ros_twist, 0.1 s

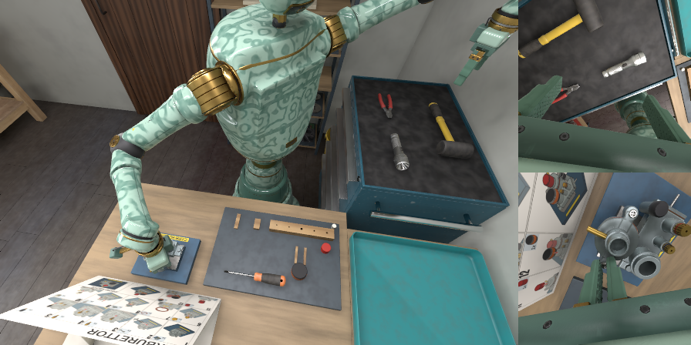R 188 -572 110, 0 0 -100, -98 21 0, 8. L 458 361 476, 0 0 -100, 0 -100 0, 110. Base. Camera 554 -514 867, -45 39 -80, 66 75 0

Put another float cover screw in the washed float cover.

right_twist: {linear: {x: 0.000, y: 0.000, z: 0.000}, angular: {x: -0.03, y: -0.01, z: -0.39}}
right_gripper: {position: 0.000}
left_twist: {linear: {x: 0.000, y: 0.000, z: 0.000}, angular: {x: 0.00, y: 0.00, z: 0.00}}
left_gripper: {position: 0.110}
cmd_vel: {linear: {x: 0.000, y: 0.000}, angular: {z: 0.00}}
